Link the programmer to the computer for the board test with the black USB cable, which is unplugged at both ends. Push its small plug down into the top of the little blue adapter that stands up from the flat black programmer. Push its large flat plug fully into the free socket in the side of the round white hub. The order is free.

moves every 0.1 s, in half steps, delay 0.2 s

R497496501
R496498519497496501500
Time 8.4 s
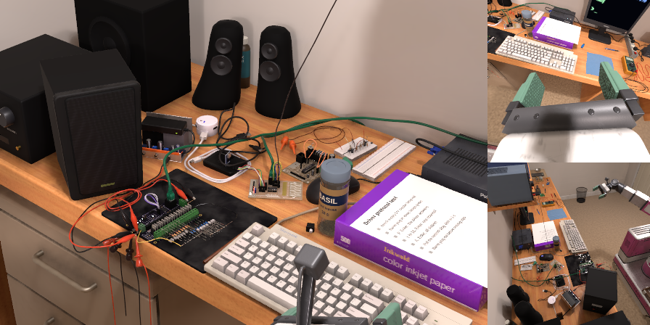C532 R530653413551528581584466459094e481646376

R495502550494490501500
R496504584492482502500
R494506605491478503500
R490506617488476504500
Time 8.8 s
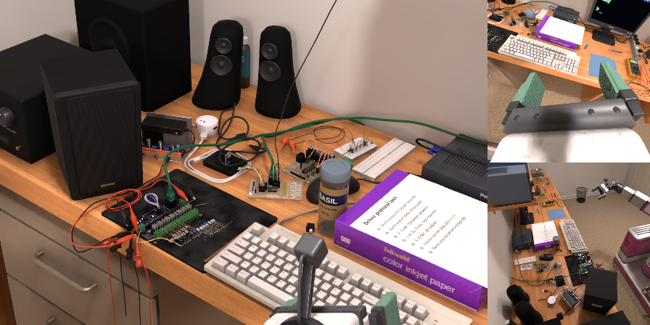C532 R529654422546531584587465466094e483645383

R488506620487474505497
R486506619487474505500
R482506619488474504500
R478508618488474504500
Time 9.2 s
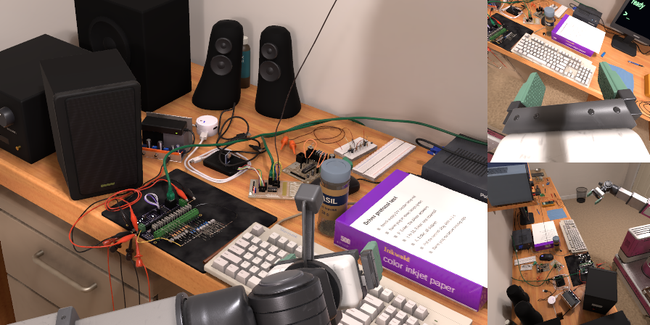C532 R528656446530540587593466484091e489643402

R478508618488476504500
R476508617488476504500
R473506615489476502497
R470506615489474502500
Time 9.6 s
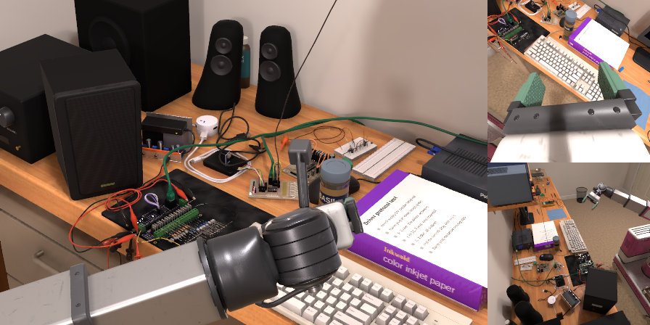C532 R523659470514548587594467503091e493641423

R468506614488474504500
R466508613488476504500
R465508612488476504500
R463508611487476501500
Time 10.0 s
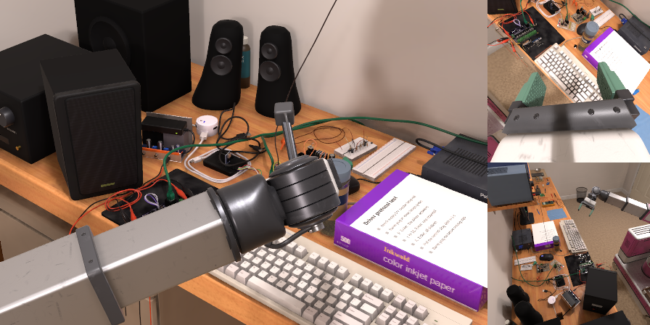C532 R517661493498555583593470522088e495640445

R460506611487476501497
R457506609489478502500
R457508609489478502500
R457508609489476502500
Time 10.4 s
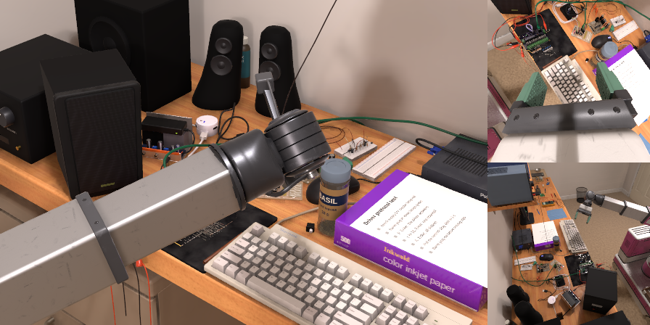C532 R510663516484562576588474540085e495639468

R457508609489476502500
R455508608490478500500
R452508605490478500497
R452510605490478500500
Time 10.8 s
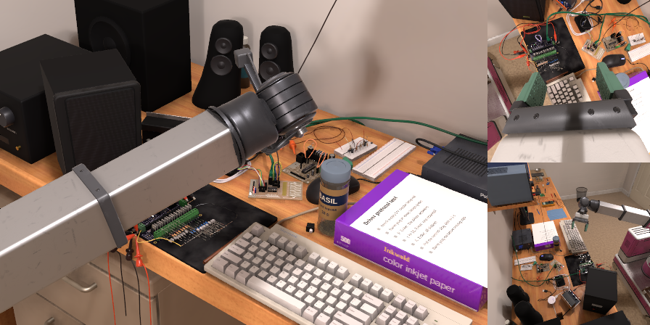C532 R501666538471568568581479555085e494639492

R454510607489478502500
R454512607491480503500
R454514607492480502497
R455516605492480502500
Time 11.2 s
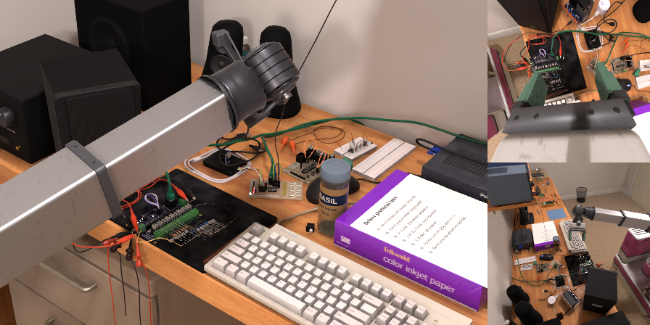C532 R492669560461572557572485568082e491639517

R457518606492480502500
R458518607492482502500
R459520605492482502497
R462524605493482503500
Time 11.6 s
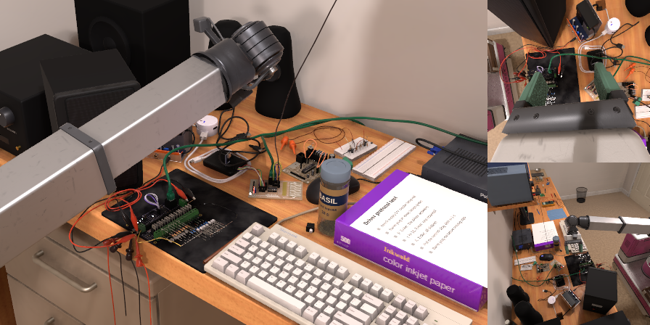C532 R483673581453575547562490578079e488641542

R467528606493482503500
R472532609495484504500
R477534608495486504496
R485540606498488503500
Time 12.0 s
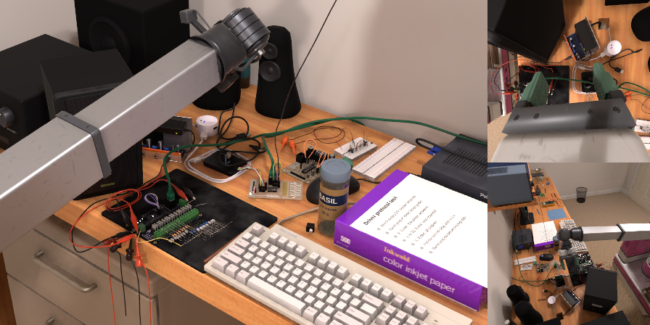C532 R476679603446576537552495586076e485646567

R492546604498488503500
R504550600498490506500
R513554598500492507497
R524558592502494508500
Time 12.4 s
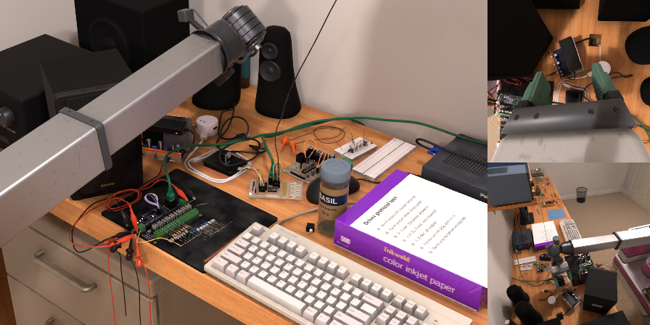C532 R474689624441575530544499590072e487655590

R533558583503496507500
R534554567501498506500
R528542551502500504500
R520526531
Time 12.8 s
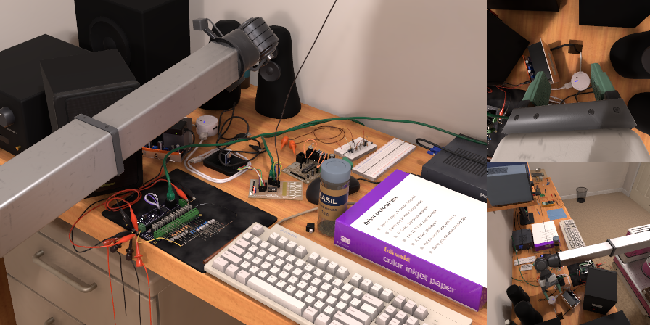C532 R480701642436572529541500591069e496668608

R508510513
hold
hold
hold
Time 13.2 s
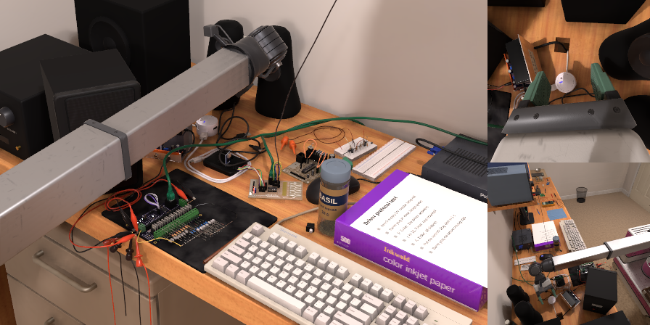C532 R483706646436571529541500591069e498672611

hold
hold
R498492499
R498490499
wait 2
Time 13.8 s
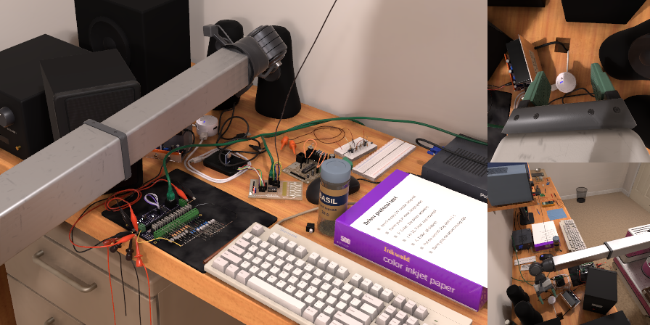C532 R483705645436571529541500591069e498671611

hold
R496516488500500500496
R495538479500500500495
R493552478
R491552484
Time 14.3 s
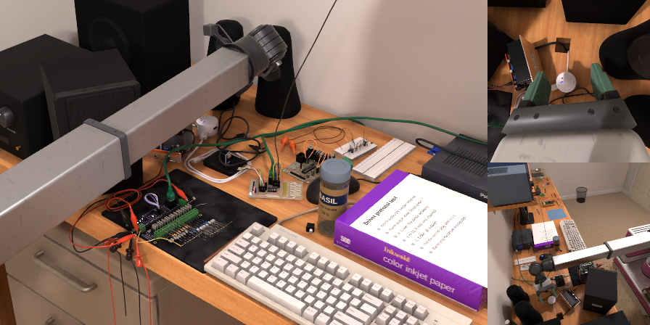C532 R483707644436571529541500591064e498675609

R490546493
R490532500
R493516503
hold
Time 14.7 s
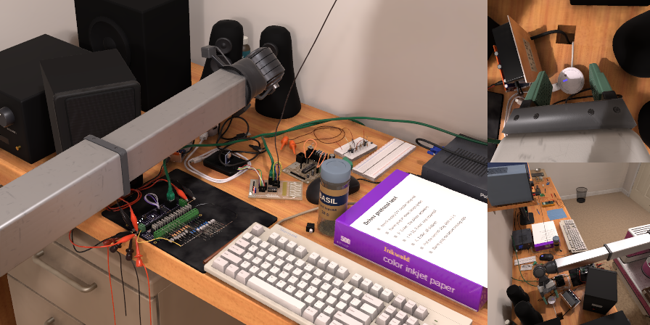C532 R481718642436571529541500591064e497684608

hold
R498496499500500500495
hold
hold
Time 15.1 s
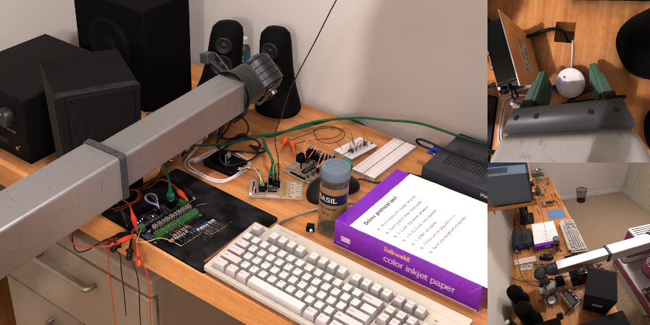C532 R481719642436571529541500591064e496685608

R497496501500500500495
hold
R498496499500500500495
R498496499
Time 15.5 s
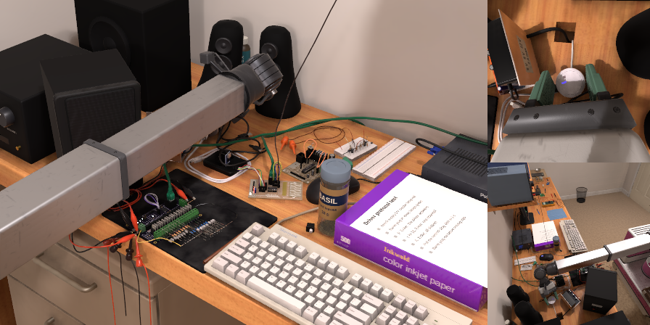C532 R481719642436571529541500591054e496685608

R498496499500500500495
hold
R498496499500500500495
hold
